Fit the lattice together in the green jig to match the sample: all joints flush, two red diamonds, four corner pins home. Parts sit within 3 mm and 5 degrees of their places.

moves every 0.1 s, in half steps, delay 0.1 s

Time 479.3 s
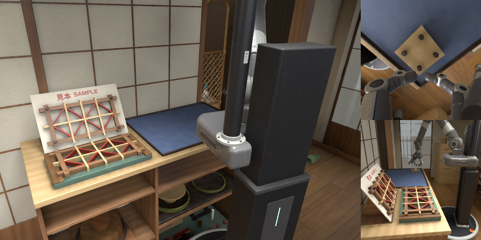C524 R587640588500600503517497598016t500479658i530625656m500518661r470625656e571490530

hold
hold
R498512500
R498524499
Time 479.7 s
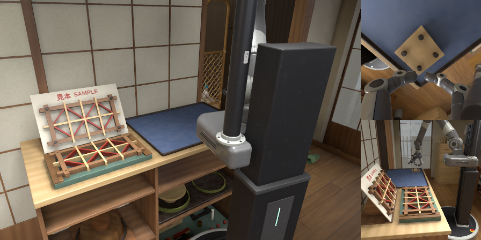C524 R587640588501600504517496598016t500479658i530625656m500518661r470625656e571490530

R500530500
R500528500
R500520500
R500510500
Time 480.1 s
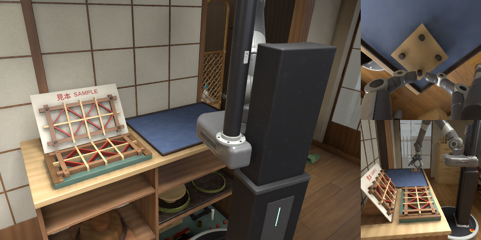C524 R586646587501600503517497598016t500479658i530625656m500518661r470625656e572493534

R500504500
hold
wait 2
Rt500505500m500494500
hold
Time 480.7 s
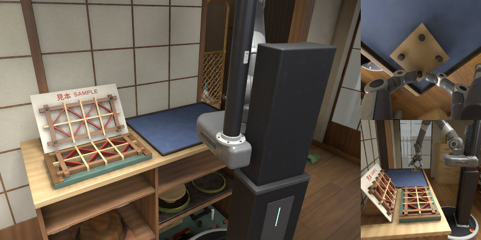C524 R586647588501600504517496598016t500479658i530625656m500518661r470625656e572494535

Rm500494500
Rt500504500m500494500
Rt500499500i500499501m500498499
Rt500501498i500497503m500496497r500497502
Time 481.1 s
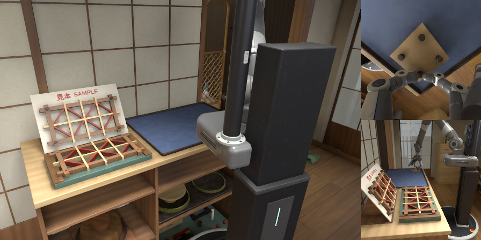C524 R586647587501600504517496598007t500483658i530625656m500513661r470625656e572494535

Rt500502497i500493506m500495496r500494505
Rt500504498i500493506m500495498r500493506
Ri500493506m500495498r500494505
Rt500505498i500492506m500494498r500492506
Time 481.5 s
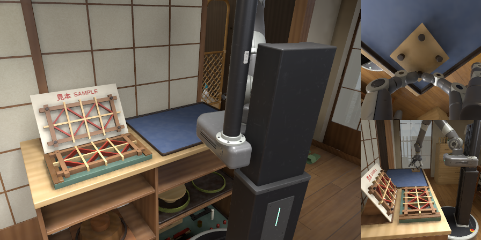C524 R586647588501600504517496598006t500482658i530619661m500512660r470620661e572494535

Ri500492506m500493497r500492506
Rt500506497m500492496r500492505
Ri500493504r500492505
R500494500r500492505
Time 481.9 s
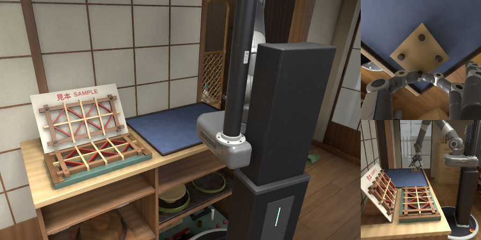C524 R586647588501600504517496598006t500483658i530611668m500512660r470611668e572494535

R500480500i500494503r500492505
R497456497i500493504r500492504
R492434494i500492504r500492504
R480432484
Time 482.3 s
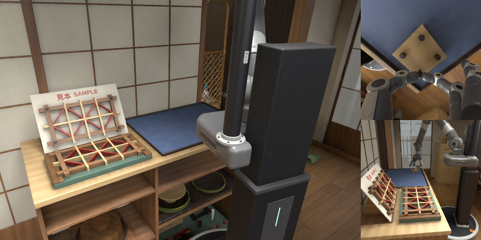C524 R586642587501600504517496598006t500483658i530603672m500512660r470601673e571491531

R460446470
R438468455i500496502r500498501
R418488441498502500500
R406498432
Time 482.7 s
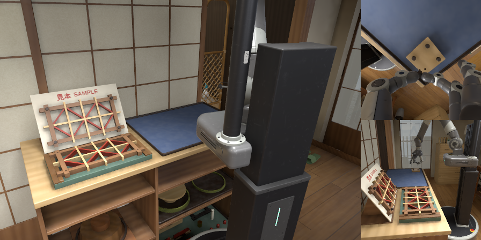C524 R578630581501600504517496598006t500483658i530597675m500512660r470596676e566483519

R403500429498502500500
R403500429
R403500429500504500500
R403500429
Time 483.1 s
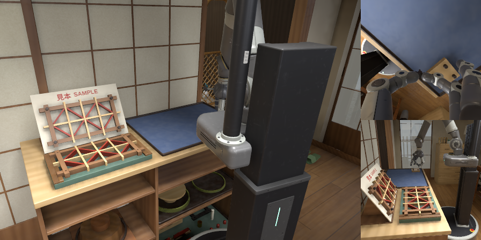C524 R556630566501600504519496598006t500483658i530595677m500512660r470595676e558478510

R403500429498502500500
R401500429498504500500
R401502429498504500500
R400500427499504502500
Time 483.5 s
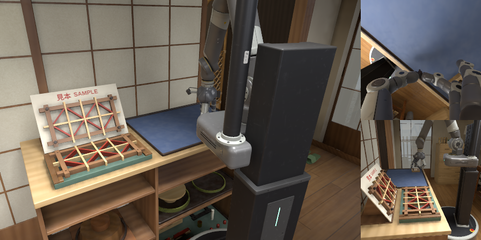C524 R534630550501600504522496597006t500483658i530595677m500512660r470595676e549476500

R403500429499506502500
R405500428498506500500
R403500429498504500500
R401500429499506502500
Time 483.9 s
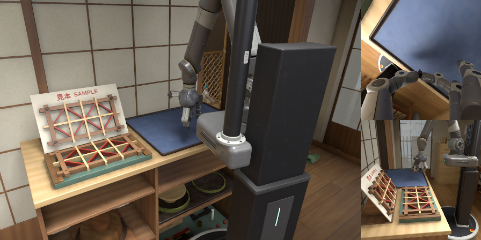C524 R512630534502600503526496596006t500483658i530595677m500512660r470595676e541476492

R403500429500506502500
R403500429500506502500
R401500429499506502500
R403500429498506500500
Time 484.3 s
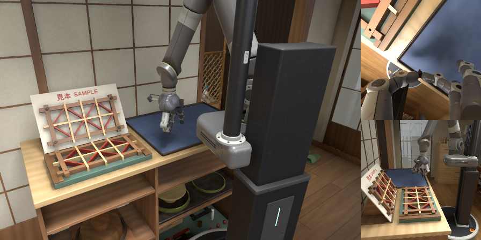C524 R493630521502600504530496595006t500483658i530595677m500512660r470595676e532477485

R403500429498506500500
R403500429499506502500
R403500429499504502500
R403500429500504502500
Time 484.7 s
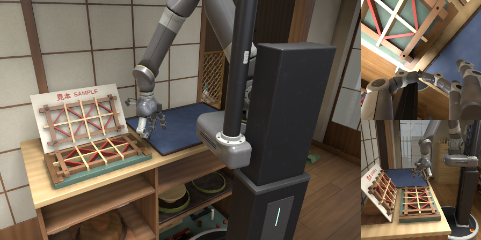C524 R471630505502600503535496594006t500483658i530595677m500512660r470595676e521482478

R403500429500504502500
R403500429498504500500
R403500429498504500500
R403500429
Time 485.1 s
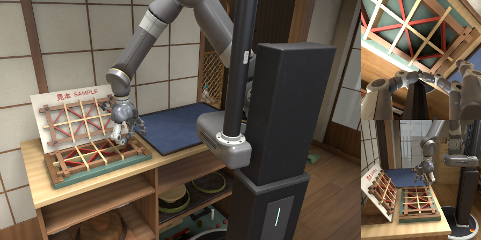C524 R446630487502600503539496592006t500483658i530595677m500512660r470595676e510488471

R401500429500502502500
R403500431
R403500429499502502500
R405500430499502502500
